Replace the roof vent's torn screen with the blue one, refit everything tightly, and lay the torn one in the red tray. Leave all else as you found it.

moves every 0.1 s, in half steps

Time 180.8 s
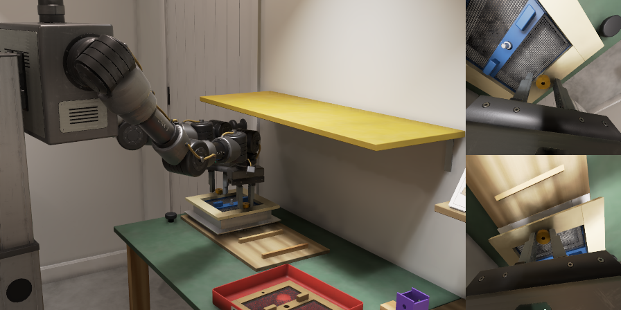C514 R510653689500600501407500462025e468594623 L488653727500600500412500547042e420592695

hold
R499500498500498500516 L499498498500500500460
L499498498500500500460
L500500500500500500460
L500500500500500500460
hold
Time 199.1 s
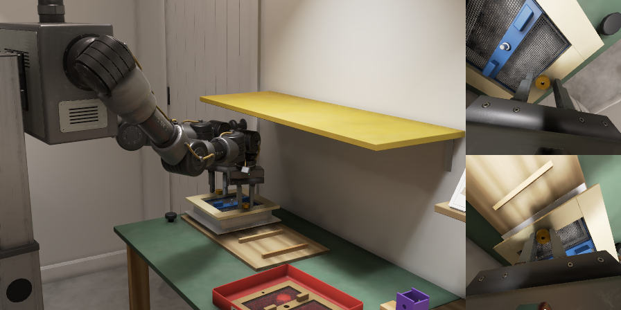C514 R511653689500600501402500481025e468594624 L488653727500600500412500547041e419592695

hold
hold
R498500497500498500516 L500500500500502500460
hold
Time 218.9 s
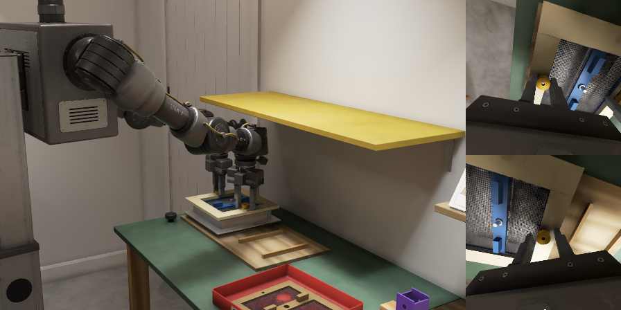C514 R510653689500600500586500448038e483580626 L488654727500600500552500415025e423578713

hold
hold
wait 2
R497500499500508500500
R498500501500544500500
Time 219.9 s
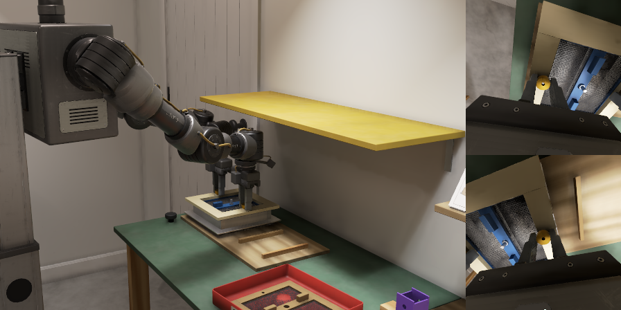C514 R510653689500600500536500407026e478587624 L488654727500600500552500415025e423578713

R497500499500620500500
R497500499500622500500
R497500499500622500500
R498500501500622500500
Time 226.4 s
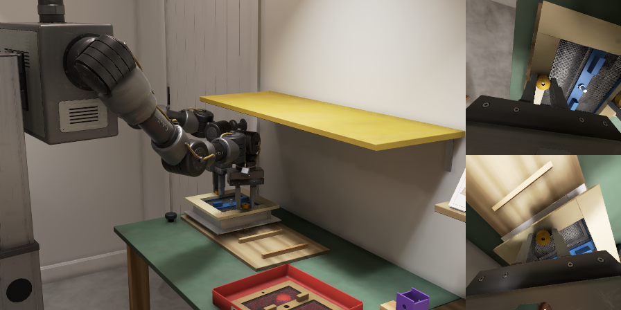C514 R510654689500600500402500481034e468594624 L488654727500600500552500415025e423578713

hold
hold
R498498501500476500500
R498498501500432500500
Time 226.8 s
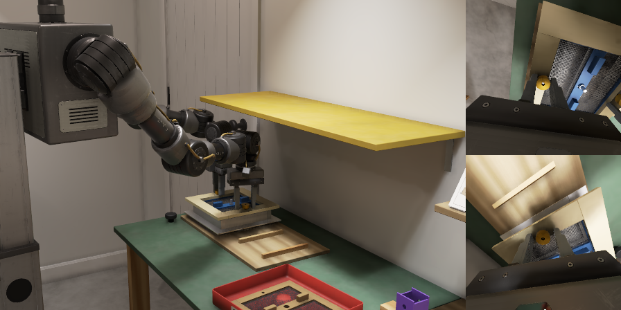C514 R510653689500600501404500472041e468594623 L488654727500600500552500415025e423578713

R499500498500396500500
R499500498500382500500
R500500500500380500500e517492501
R500498500500380500500
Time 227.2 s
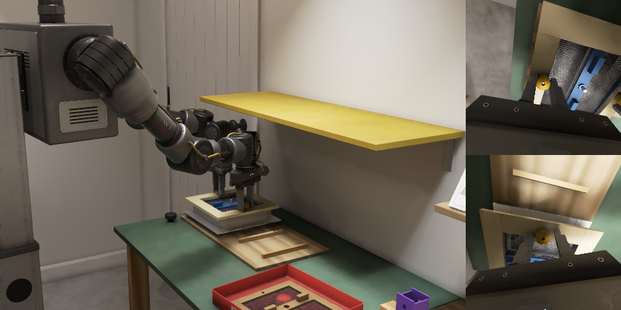C514 R510654689500600500451500413041e471592623 L488654727500600500552500415025e422578713

R500498500500378500500
R499498498500378500500
R500498500500380500500
R499500498501380502500
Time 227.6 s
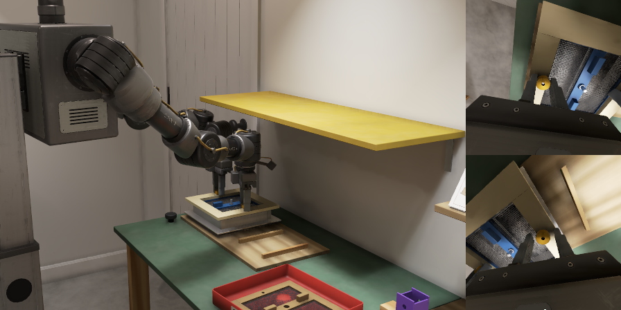C514 R510654689500600500519500402041e476588624 L488654727500600500552500415025e423578713

R500498500501380502500
R499500498498380501500e531458511
R500498500498406501500
R498500501500446500500
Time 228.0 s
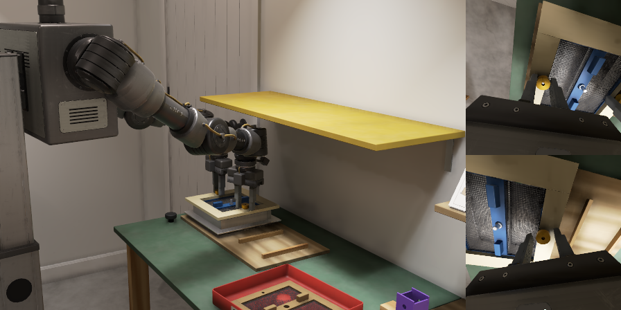C514 R510654689500600499581499442041e482581626 L488654727500600500552500415025e422578713

hold
hold
hold
R499498498500500500460
hold
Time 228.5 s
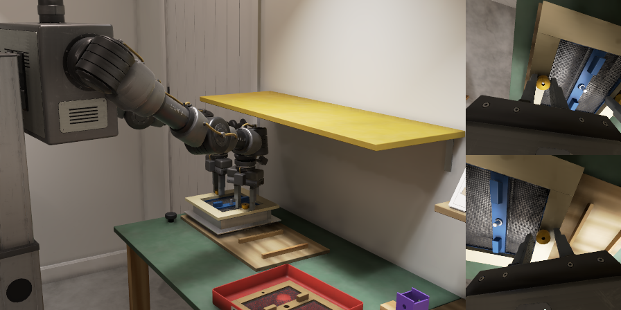C514 R510653689500600500586500449041e483580626 L488654727500600500552500415025e423578713

hold
hold
hold
hold
R500500500500508500500
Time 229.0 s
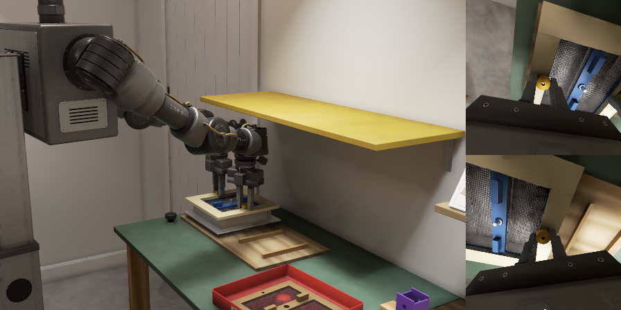C514 R510653689500600500586500448026e483580626 L488654727500600500552500415025e423578713

R500500500500540500500
R500500500500576500500
R500500500500598500500
R500500500500604500500e470536491
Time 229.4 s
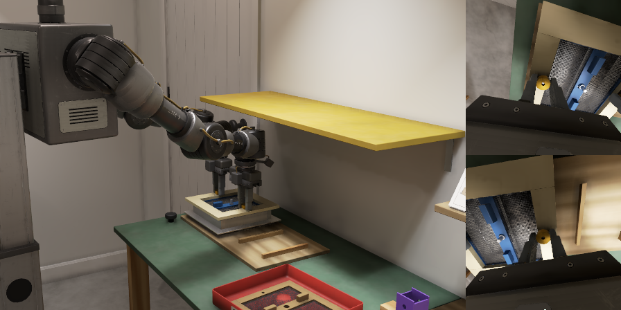C514 R510653689500600500552500415026e480584625 L488654727500600500552500415025e423578713

R500500500500606500500
R500500500500604500500
R500500500500604500500
R500500500500602500500
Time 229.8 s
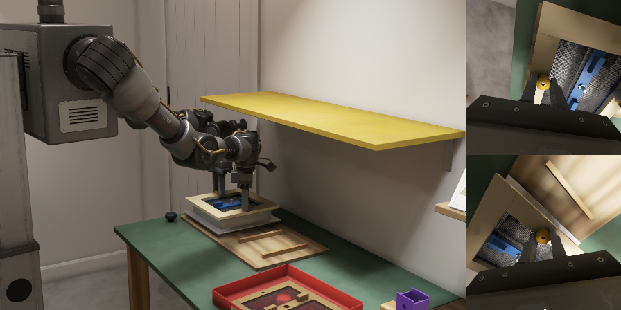C514 R510653689500600500485500401026e475590624 L488654727500600500552500415025e423578713

R499500498500594500500
R499500498500584500500
R499500498500578500500
R499500498500574500500
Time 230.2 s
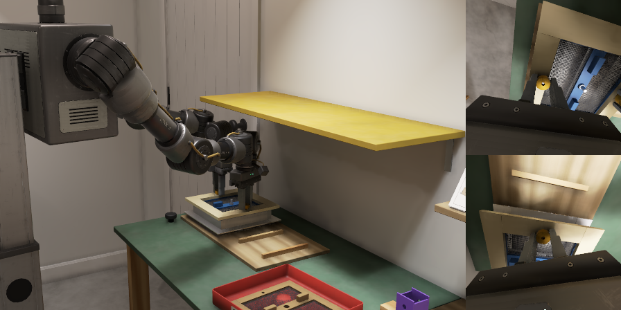C514 R510654689500600500435500424026e471592623 L488654727500600500552500415025e422578713

R499500498500576500500
R499500498500570500500
R499500498500548500500
hold
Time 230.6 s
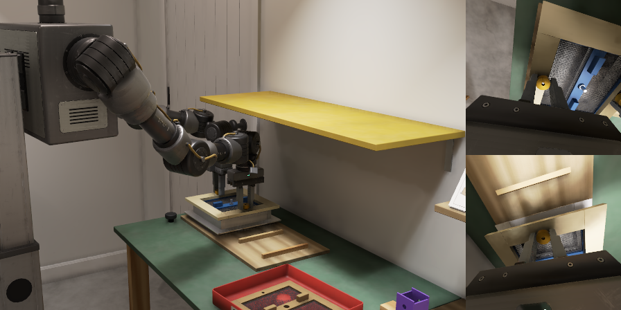C514 R510654689500600501411500454026e469594623 L488654727500600500552500415025e423578713

R499500498
hold
hold
R499500498500502500524 L498500501500500500535
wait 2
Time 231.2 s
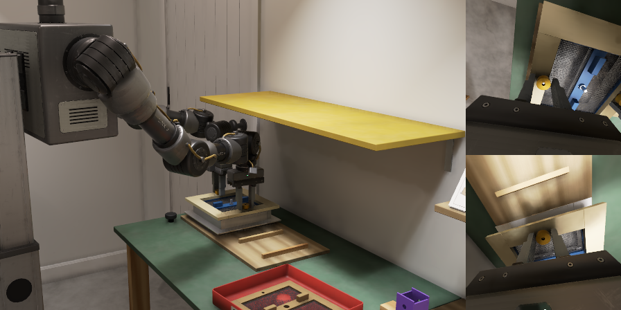C514 R510654689500600501411500455038e469594623 L488654727500600500552500415040e422578713

hold
hold
hold
R500498500500476500500 L501494497503502498500
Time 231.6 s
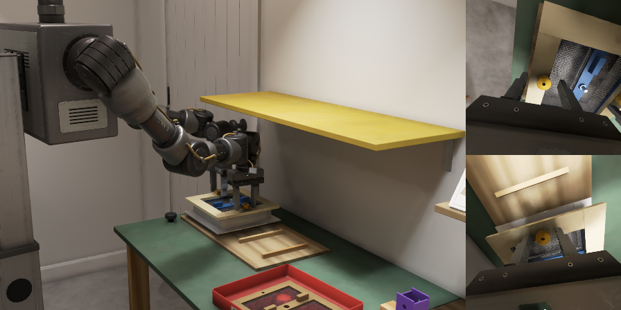C514 R510654689500600501410500455050e469594623 L488654727500600500552500415060e422578713

R500498500500432500500 L499486498505504492500
R500500500500396500500 L498482501509504485500
R500500500500378500500 L500486504513506475500
R500500500500376500500e523484502 L501490502518510469500
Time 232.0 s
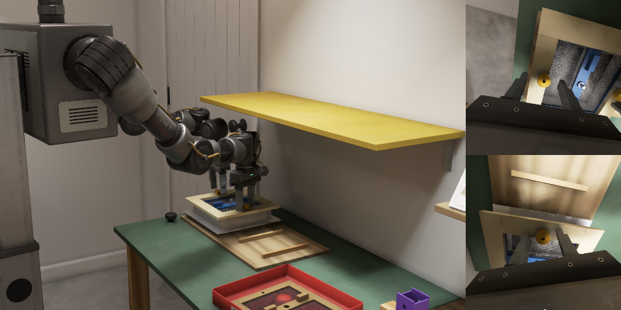C514 R510654689500600500448500414050e472592623 L488651727509599505550500413060e417585714

R499498498500376500500 L501490502520512464500
R499498498500378500500 L500488500520512464500
R500498500500376500500 L500488500517512463500
R500496500502400499500 L501490497515512464500
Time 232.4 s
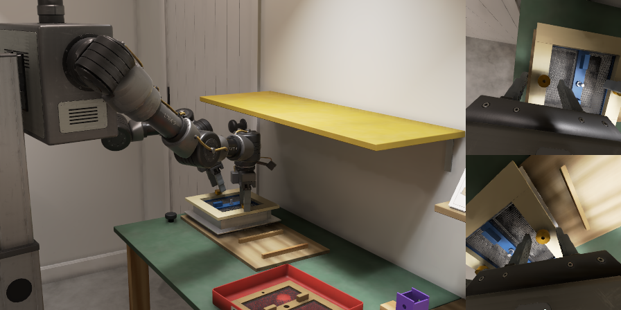C514 R510653689500600500518500402050e477587624 L488649728530594515544501410060e401597717

R502488499502440496500 L502490499513510465500
R502484499507472488500 L490492495510506475500e430524521
R502486499513480482500 L466494488504500488500
R501490497518476477500 L438500478500494500500
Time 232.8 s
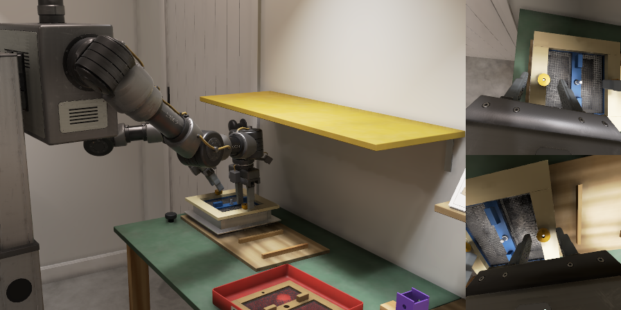C514 R511651689507600504556500417050e478589622 L486647727548585521539500408060e387602721

R503492498520474475500 L414502469498490504500
R502492499522474474500 L396504464497488507500
R501492502523474476500 L388504465497486507500e441560415
R499490503523472476500 L385510464497484507500e440566380
